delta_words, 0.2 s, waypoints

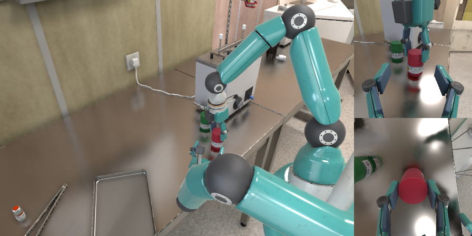R 157 642 768, 14 99 8, 53 0 -85, 50. L 112 630 675, 35 0 94, 94 0 -35, 78. Camera 710, 0 60 80, 100 0 0

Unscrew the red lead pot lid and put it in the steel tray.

R up 32 tipaway 0 close 10 L right 0 tipaway 0
